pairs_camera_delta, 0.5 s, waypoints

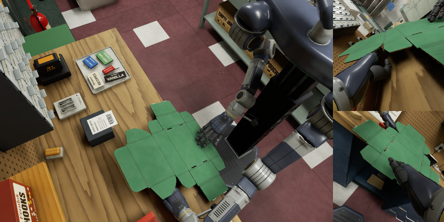R 237 129 1143, -15 61 78, -80 39 -46, 27, tips 55 104 74, 26 141 100, 4 153 103, -17 145 97, -40 121 88. L 19 349 988, -25 17 95, 51 86 -2, 0, tips 33 -78 95, 27 -145 95, 5 -40 64, -10 -38 59, -22 -38 54. Base. Camera 1899, 5 -47 -88

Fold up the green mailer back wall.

R: position x=-6 y=-5 z=-30 rotation rx=+0.1 ry=+0.3 rz=-0.1 grip=-1 thumb thumb_x=+0 thumb_y=+0 thumb_z=+0 index index_x=+1 index_y=+2 index_z=-3 middle middle_x=+0 middle_y=+0 middle_z=+0 ring ring_x=+0 ring_y=+0 ring_z=+0 little little_x=+0 little_y=+2 little_z=-2 | L: position x=-14 y=-18 z=+10 rotation rx=+2.1 ry=-1.1 rz=+0.7 thumb thumb_x=+0 thumb_y=+0 thumb_z=+1 index index_x=+0 index_y=-1 index_z=-1 middle middle_x=+0 middle_y=+0 middle_z=+0 ring ring_x=+0 ring_y=+1 ring_z=+0 little little_x=+0 little_y=+0 little_z=+0 | base forward=+0 left=+0 turn_left=+0.0
